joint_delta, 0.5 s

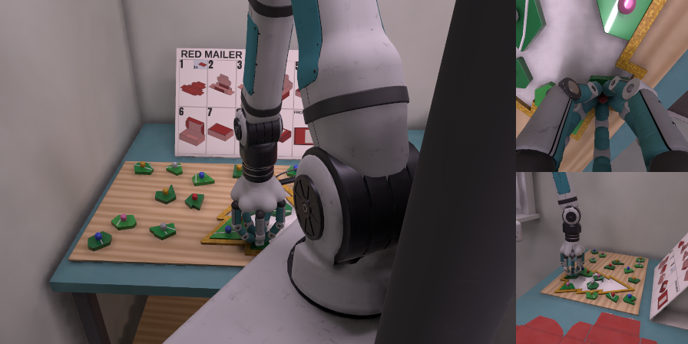R joints 34 26 139 0 15 -130, 338 -188 814, 0 0 -100, -11 99 0, 13, tips 0 -13 147, 14 -4 147, 9 12 147, -9 12 147, -13 -4 147. Torso joints 678. Base. Camera -73 354 1412, 51 -67 -55, -80 -60 0

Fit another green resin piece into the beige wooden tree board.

R499465506499530504508t500496500i504499500m502503500r498503500l496499500 B500500500
